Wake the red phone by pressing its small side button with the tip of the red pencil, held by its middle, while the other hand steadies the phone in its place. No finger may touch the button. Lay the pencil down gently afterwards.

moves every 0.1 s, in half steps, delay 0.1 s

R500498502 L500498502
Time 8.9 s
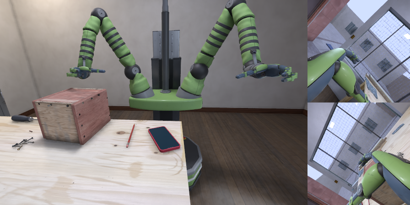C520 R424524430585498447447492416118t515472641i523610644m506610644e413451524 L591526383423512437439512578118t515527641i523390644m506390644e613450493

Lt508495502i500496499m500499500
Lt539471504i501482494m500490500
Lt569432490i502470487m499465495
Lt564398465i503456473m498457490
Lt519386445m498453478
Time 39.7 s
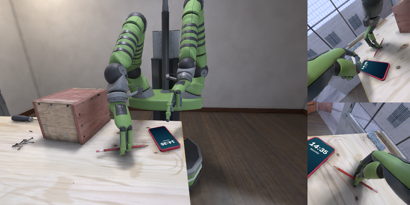C520 R472578357489599502532506405004t514529647i523548644m506548644e478471460 L520565389493595469534532589000t535409608i530381644m505470568e553447485

L498498502
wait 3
Rt501510500i499496498m500496498 L514480518
Rt501504500i500498499m500498499 L528462536
Rt500499500i500501500m500501500 L538452550
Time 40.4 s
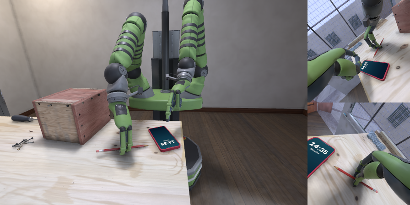C520 R472578357489599502532506405004t514529647i523548644m506548644e478471460 L521564390493595469534532589000t535409608i530381644m505470568e556445488

Ri500501500 L540458554
R502500502t500499500i500502500m500502500 L536472548
R502496502t500498500i500503500m500502500 L530482540
R500480502t500496500i500505500m500504499 L520490526
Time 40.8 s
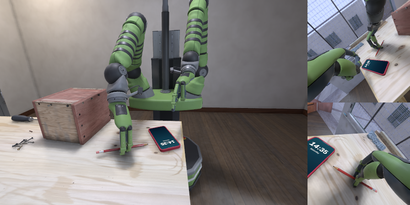C520 R472578357488599502532506405008t514527647i523549643m506550645e479471459 L527558398493595468534532588000t535409608i530381644m505470568e565442497

R500456504498500500500t501489500i501514500m500513499
R498424512490500500500i500513500m500513499
R498402524480500498500t500499500i500503500m500504500
R496390540468500496500t500498500i500503500m500504500
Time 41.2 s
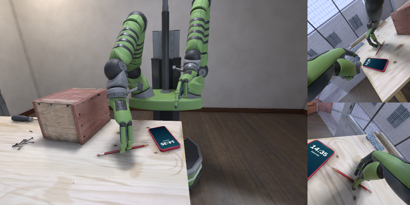C520 R472571358488599500532503405030t515517647i523563643m506562643e477466465 L529557400493595469534532589000t535409608i530381644m505470568e567441498

R496394552460498496500t500493499i500507500m500508500
R494410556462500496500t500488499i500513500m500513500
R494430552468500498500t500492499
R496456538480500498500
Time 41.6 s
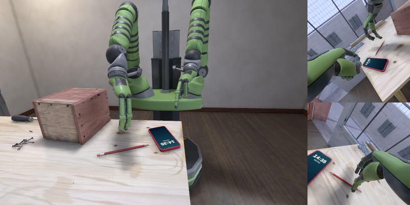C520 R471555364490597479532483407045t515511646i523571644m506571644e459452480 L529557400493595469534532589000t535409608i530381644m505470568e567441498

Rt500498500
hold
hold
hold
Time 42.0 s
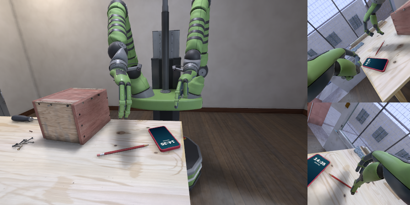C520 R471551367491596473532477408051t515508646i523574644m506574644e452451484 L529557400493595469534532589000t535409608i530381644m505470568e567441498

R500498502
hold
hold
R500498502
hold
R498498502
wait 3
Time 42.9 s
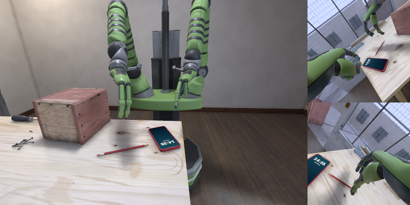C520 R471551367491596473532477408051t515508646i523574644m506574644e452451484 L529557400493595469534532589000t535409608i530381644m505470568e567441498

hold
hold
hold
hold
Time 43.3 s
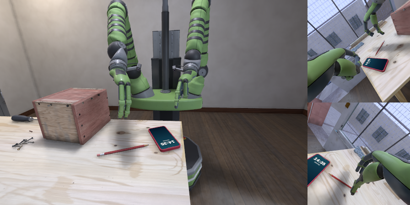C520 R471551367491596473532477408051t515508646i523574644m506574644e452451484 L529557400493595469534532589000t535409608i530381644m505470568e567441498

hold
hold
hold
hold
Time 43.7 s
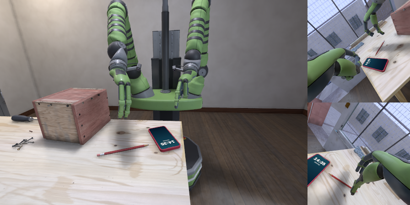C520 R471551367491596473532477408051t515508646i523574644m506574644e452451484 L529557400493595469534532589000t535409608i530381644m505470568e567441498

done
